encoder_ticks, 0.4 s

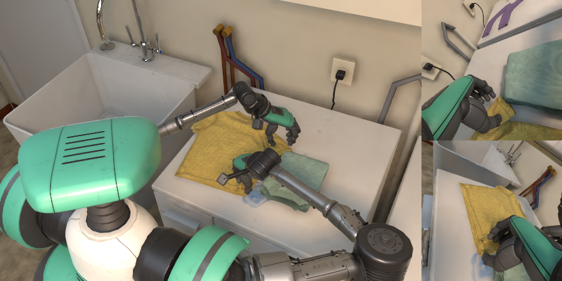R joints 91 54 -95 122 -114 48 -155, 447 -57 888, 1 0 -100, 64 77 1, 30, tips 15 25 124, 21 69 125, 4 70 125, -13 70 121, -27 72 109. L joints 76 1 -56 52 61 -64 -16, 638 -90 899, 0 -1 -100, -58 82 -1, 36, tips 15 -22 124, 21 -72 125, 4 -72 125, -13 -73 122, -28 -74 109. Torso joints 232. Base. Camera -197 -417 1831, 57 40 -71, 50 -86 -9
3088,2661,967,3434,751,2598,285,30,15,25,124,21,69,125,4,70,125,-13,70,121,-27,72,109,2911,2057,1410,2638,2744,1324,1871,36,15,-22,124,21,-72,125,4,-72,125,-13,-73,122,-28,-74,109,232,0,0,2048

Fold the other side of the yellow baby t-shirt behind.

3075,2646,962,3418,733,2588,290,29,15,24,124,21,69,125,4,69,125,-13,69,121,-27,72,109,2905,2039,1410,2596,2743,1348,1846,31,15,-23,124,21,-71,125,4,-71,125,-13,-72,122,-28,-74,109,232,0,0,2048
